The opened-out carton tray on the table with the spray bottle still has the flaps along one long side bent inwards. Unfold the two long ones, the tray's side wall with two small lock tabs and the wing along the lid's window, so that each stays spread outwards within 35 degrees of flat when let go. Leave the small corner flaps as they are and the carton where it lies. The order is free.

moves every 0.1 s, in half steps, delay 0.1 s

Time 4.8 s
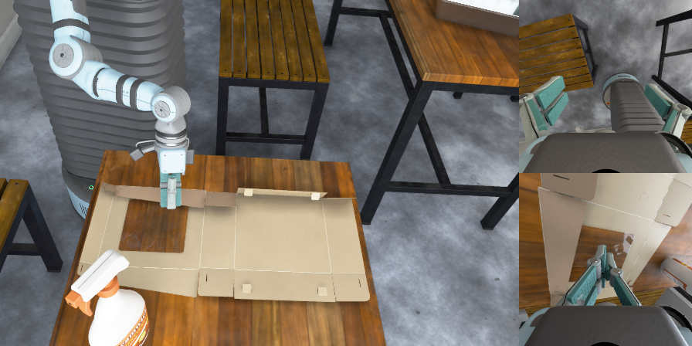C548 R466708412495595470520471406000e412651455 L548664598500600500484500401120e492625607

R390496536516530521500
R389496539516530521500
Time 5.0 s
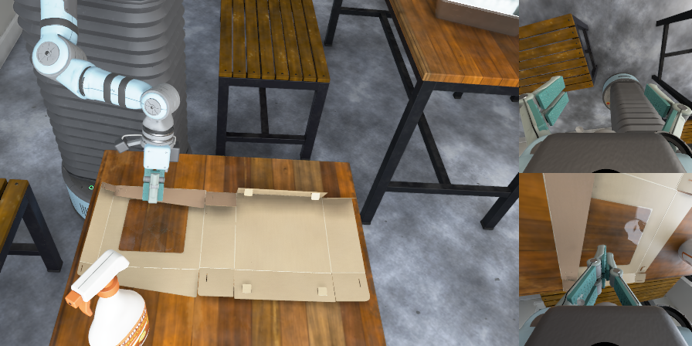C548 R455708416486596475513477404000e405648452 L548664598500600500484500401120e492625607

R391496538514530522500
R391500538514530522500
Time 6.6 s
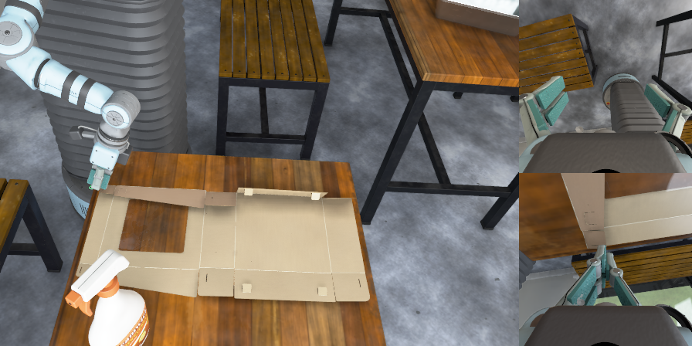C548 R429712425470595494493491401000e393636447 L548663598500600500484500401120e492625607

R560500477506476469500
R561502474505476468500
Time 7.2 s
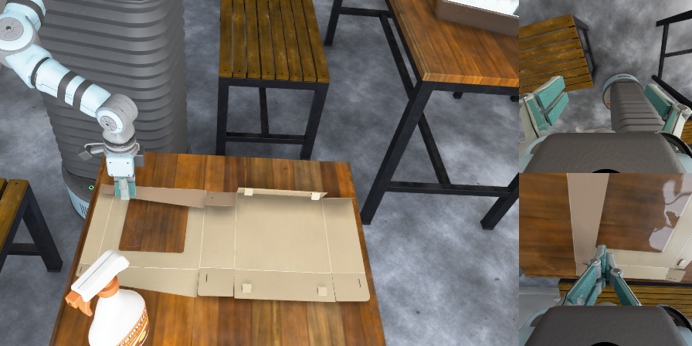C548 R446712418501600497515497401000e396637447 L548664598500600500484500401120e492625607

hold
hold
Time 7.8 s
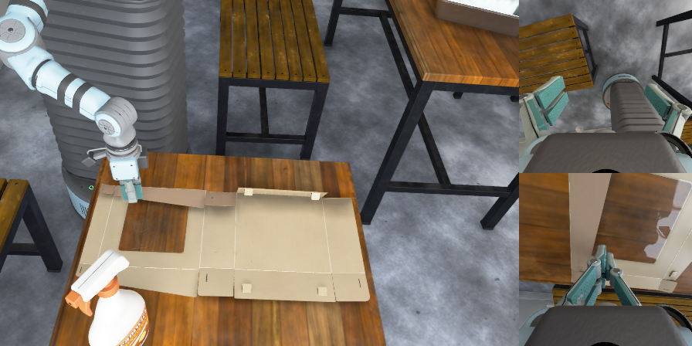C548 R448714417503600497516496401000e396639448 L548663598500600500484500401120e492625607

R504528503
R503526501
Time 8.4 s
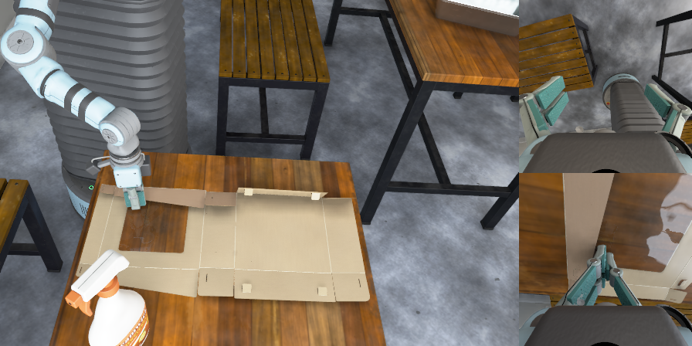C548 R449720418504600496516495401000e397644451 L548664598500600500484500401120e492625607

R499500512
hold
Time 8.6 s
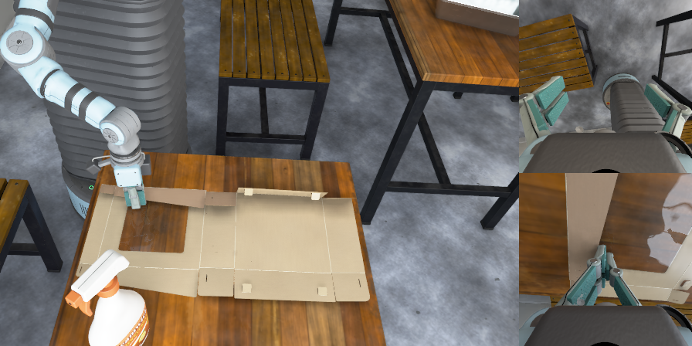C548 R449720419504600496516495401000e397644451 L548664598500600500484500401120e492625607

hold
R501500502
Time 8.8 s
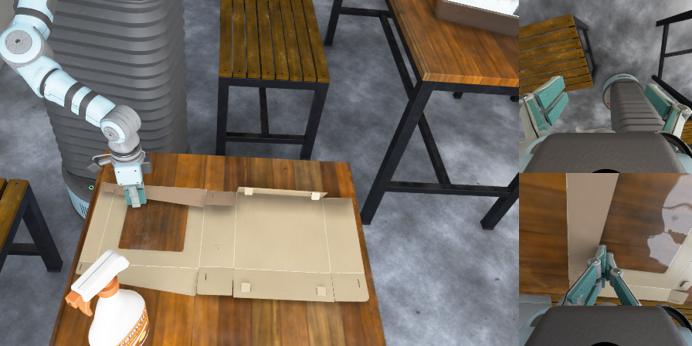C548 R448720420504600496516495401000e397644450 L548664598500600500484500401120e492625607

hold
R500502500
R500510500
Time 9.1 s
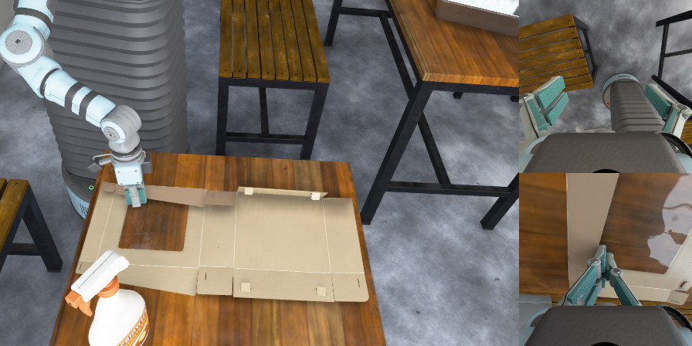C548 R449721420504600496516495401000e397644451 L548664598500600500484500401120e492625607

R500520500501498497500
R498518501504492486500
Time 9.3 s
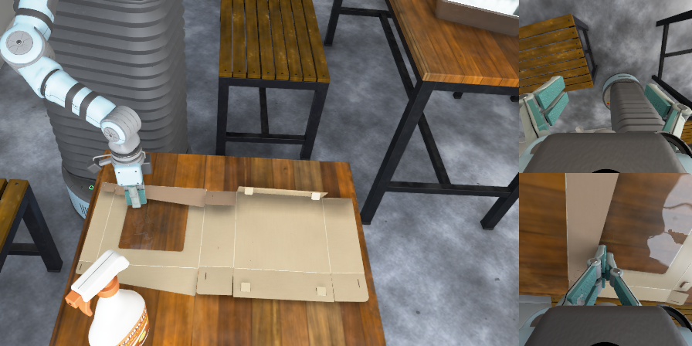C548 R449721420504600496517495402000e397645451 L548663599500600500484500401120e492625607

R496516502509486475500
R495514503512484467500
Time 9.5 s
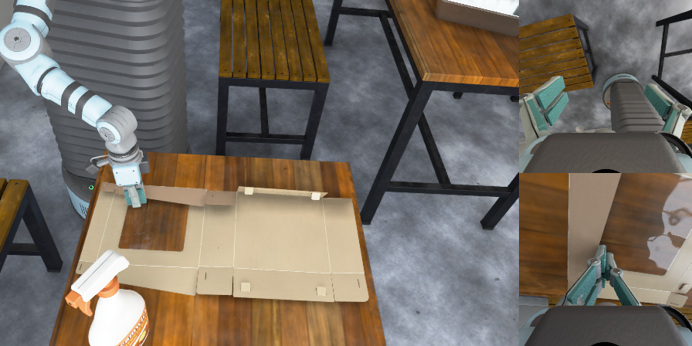C548 R448720420512599498521495402000e394641449 L548664599500600500484500401120e492625607

R496514505510482467500
R496516505505484472500
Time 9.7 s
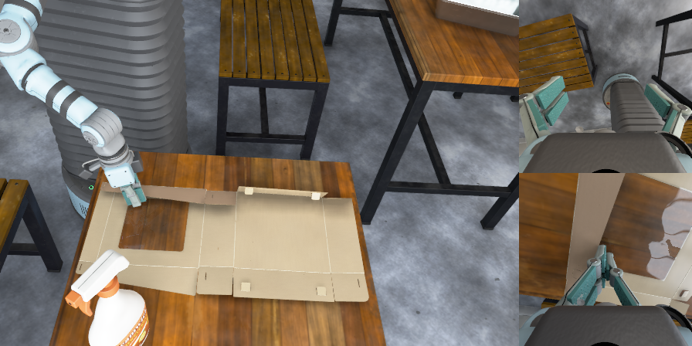C548 R448720420525597502526496404000e390636447 L547663599500600500484500401120e492625607

R496516505503486480500
R495518503503488485500
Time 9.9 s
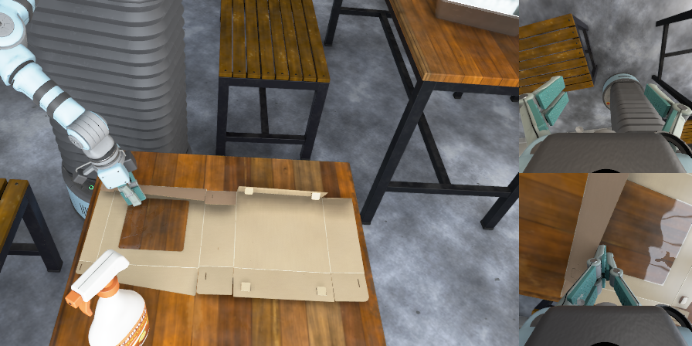C548 R448720420532595504531494405000e388633447 L547663599500600500485500401120e492625607

R493518504503488485500 L503500494
R493518504502486483500
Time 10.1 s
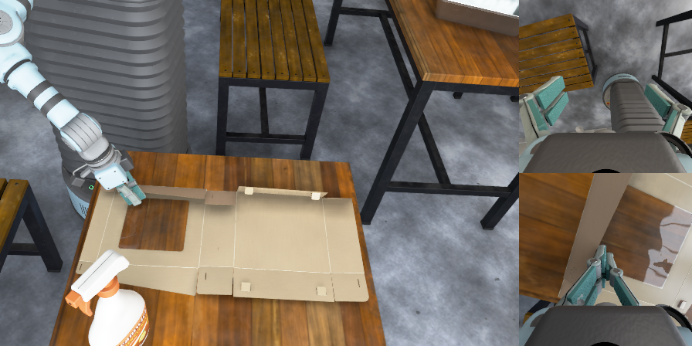C548 R448719421537593506534492406000e387632447 L548664599500600500485500401120e492625607

R493518504500486484500
R493518504499486482500
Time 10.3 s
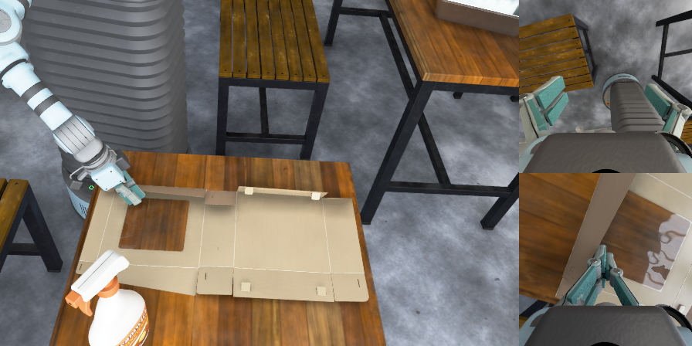C548 R447719421543590508539490408000e386631447 L548663599500600500485500401120e492625607

R493518504499486482500 L502500495
R493518504499488485500
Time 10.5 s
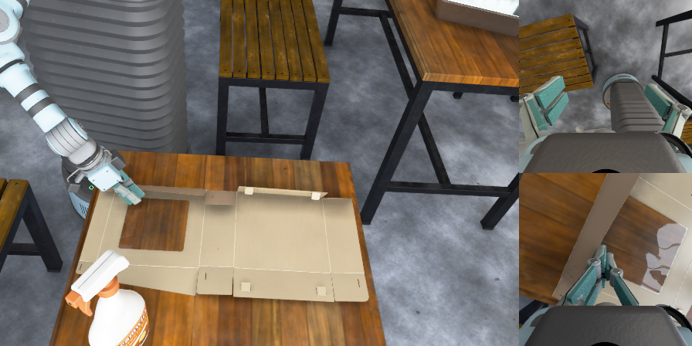C548 R447719421549587509542486410000e385631447 L548663599500600500484500401120e492625607

R493518504499488485500
R492518502498486483500
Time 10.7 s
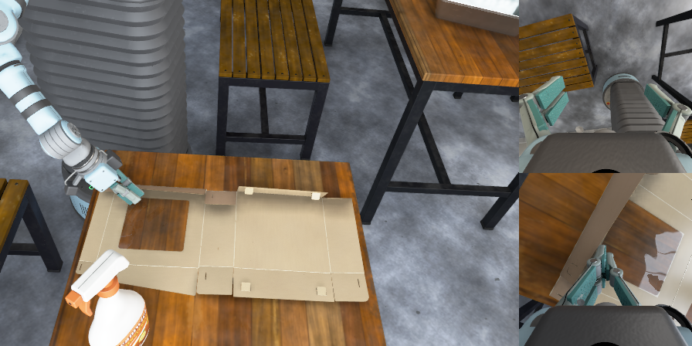C548 R447719421555583511545481413000e384632447 L548663599500600500484500401120e492625607

R492518502498486483500
R492518502499492489500
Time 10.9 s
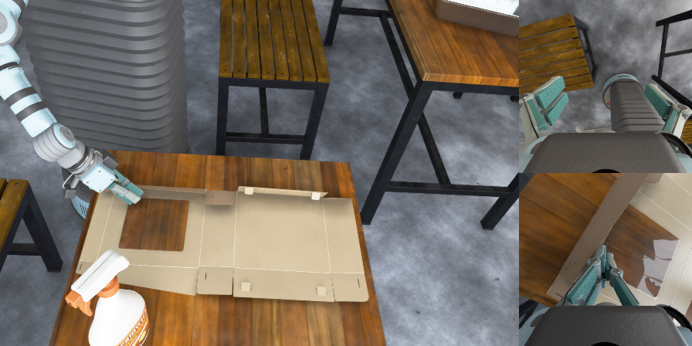C548 R447719421559580512548478415000e383633448 L548663599500600500484500401120e492625607

hold
hold
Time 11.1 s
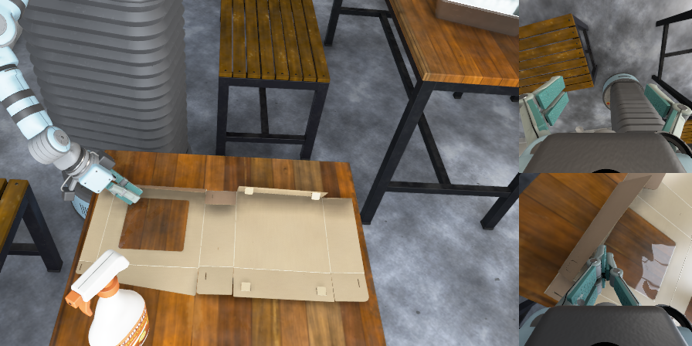C548 R446719422560579512548476416000e383634449 L548663599500600500484500401120e492625607

hold
R497520504493492508500
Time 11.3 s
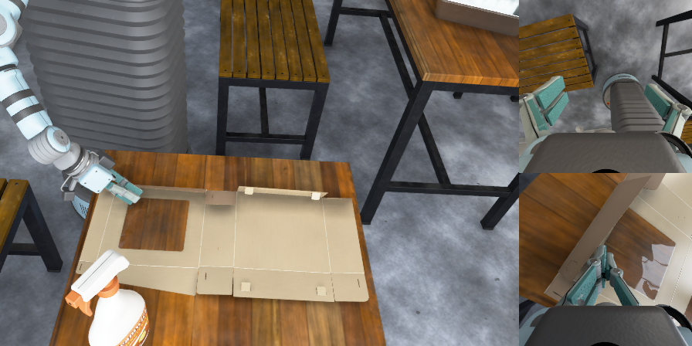C548 R446719422560579512548476416000e383634448 L548663599500600500484500401120e492625607

R497522506486482512500
R497522506483476514500
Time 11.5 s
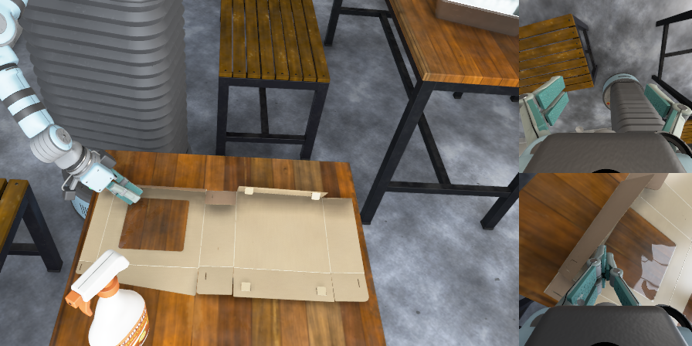C548 R447719422556582511554473420000e383632448 L548663599500600500484500401120e492625607

R497522506484476513500
R495522507486474512500
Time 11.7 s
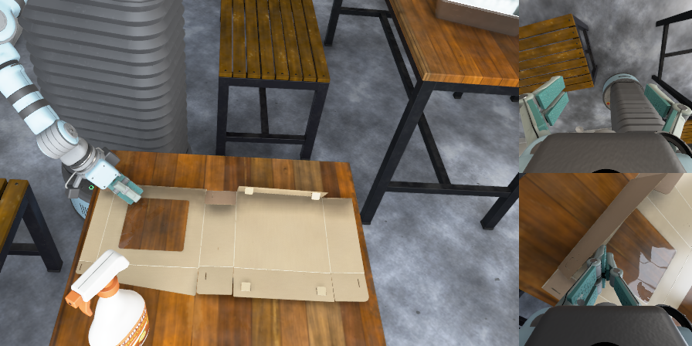C548 R447719423552585509561471427000e384631447 L548664599500600500484500401120e492625607

R494522506486474512500
R494522506489474513500
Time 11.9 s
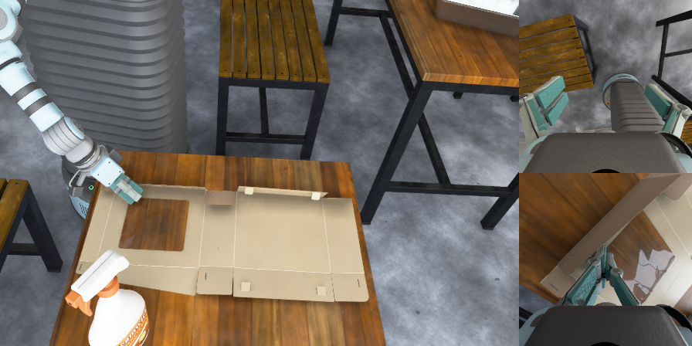C548 R447719423547588508569469435000e385630446 L548664599500600500484500401120e492625607

R494522506489474513500
R494522506489472513500
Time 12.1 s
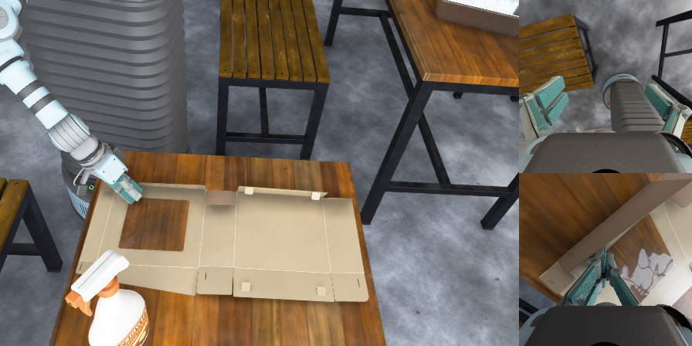C548 R447720424542591507576470443000e386629446 L548664599500600500485500401120e492625607

R494522506489474513500
R494524506483484514500
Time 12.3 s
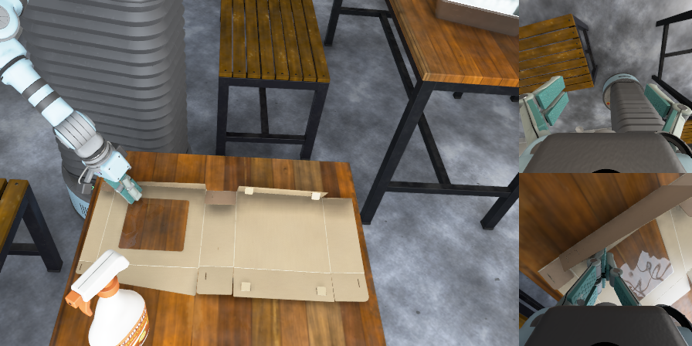C548 R447720424537593506583470452000e386629446 L548663599500600500484500401120e492625607

R495526507473494512500
R496524509467500511500
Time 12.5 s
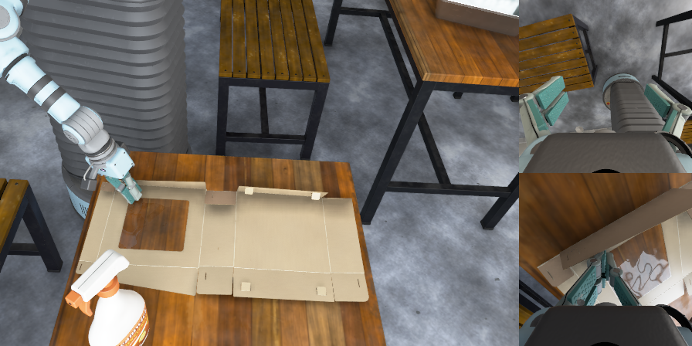C548 R447720425532595496585469458000e386628446 L548663599500600500484500401120e492625607

R494522510469500510500
R496518509470502512500
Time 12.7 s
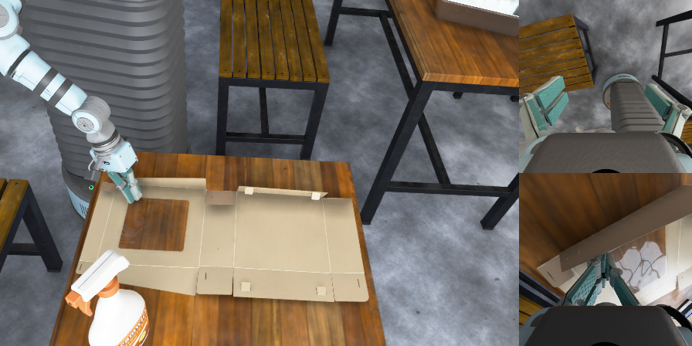C548 R447721425529594483586467462000e385629446 L548663599500600500484500401120e492625607

R496516509470504512500
R498516508467504511500
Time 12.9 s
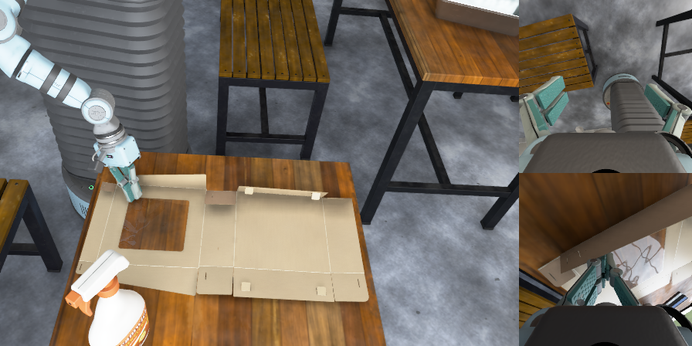C548 R447720426525593472587466465000e384633448 L548663599500600500484500401120e492625607

R498516505469504510500
R500520500495502507500 L502500495
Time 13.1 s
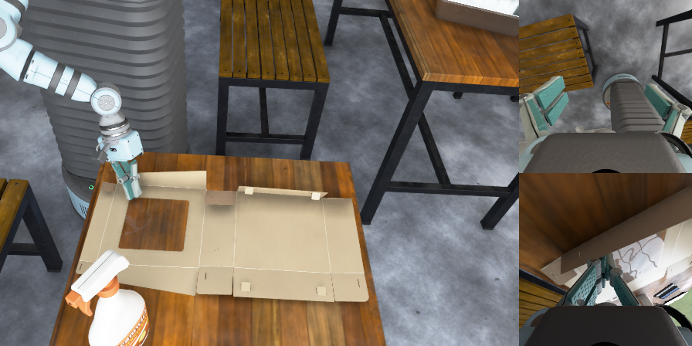C548 R447720427521589460588465468000e382639451 L548663599500600500484500401120e492625607

R500524496522502504500
R498526492538500502500
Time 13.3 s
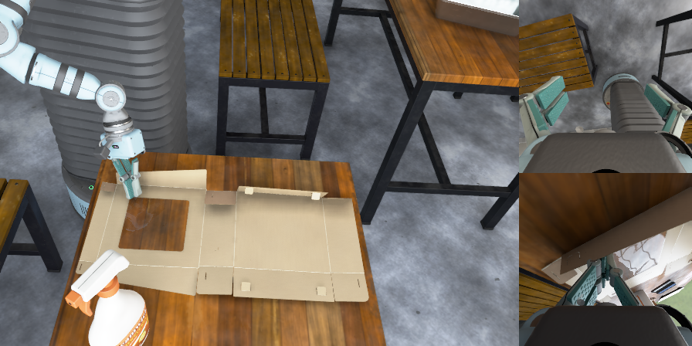C548 R447720427520592466588468466000e383638450 L547663599500600500484500401120e492625607

R497524490539500502500
R496516488538502502500
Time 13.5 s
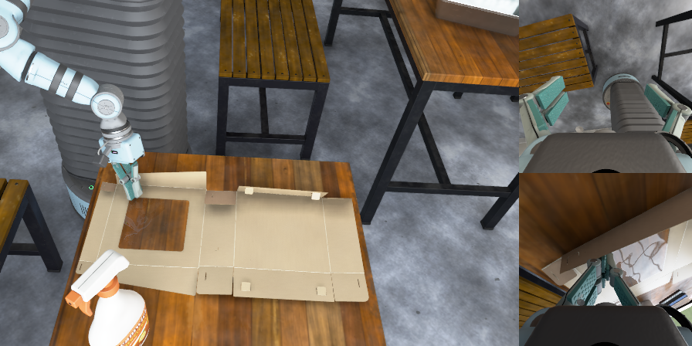C548 R447721427521596480589473462000e386634448 L547663599500600500485500401120e492625607

R495504487535502502500
R498492488533502503500
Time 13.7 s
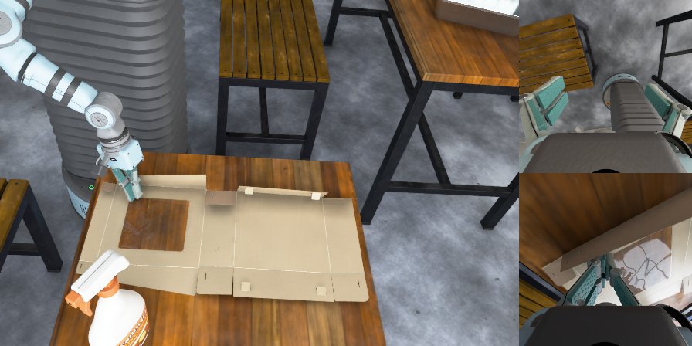C548 R447721426520598493588479458000e387632447 L548664599500600500485500401120e492625607

R503484494532508501500 L499500498
R513484502528538501500
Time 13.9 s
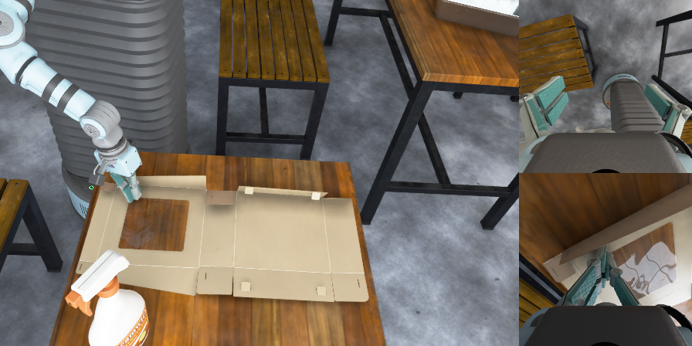C548 R447719425520598505588485454000e389633446 L548663598500600500484500401120e492625607

R518492508521572505500
R525498512518594508500
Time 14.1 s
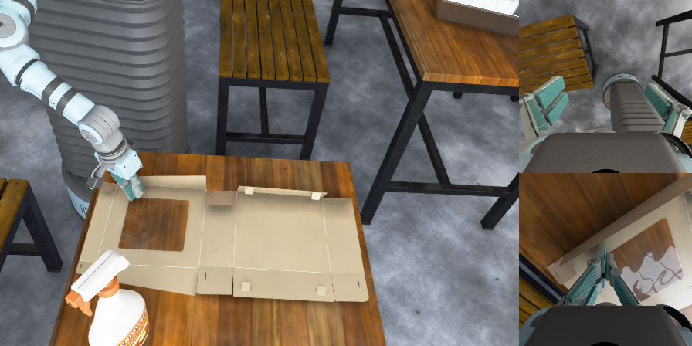C548 R449718426520598509574491434000e391635447 L548663598500600500484500401120e492625607

R530502513518596508500 L500500500
R538504516518598508500
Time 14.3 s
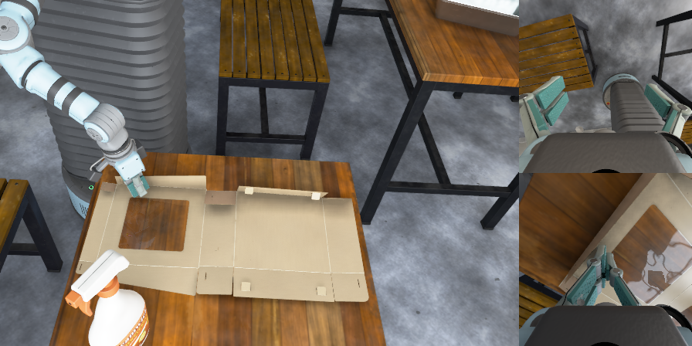C548 R452718427519598509548498412000e392638448 L548663598500600500484500401120e492625607

R540508515517592507500
R529518512511560503500
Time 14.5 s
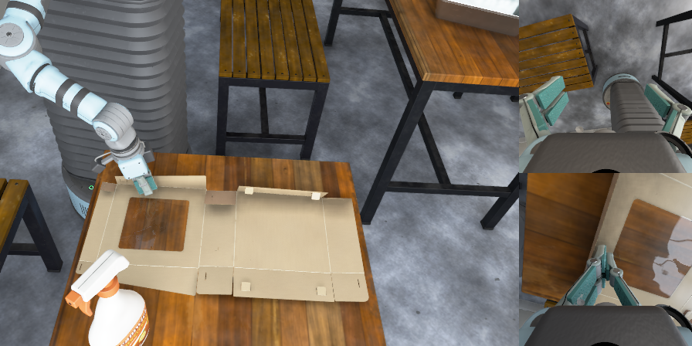C548 R456719429519598508516505401000e394642450 L548663598500600500484500401120e492625607

R510528506
R500520504496492493500
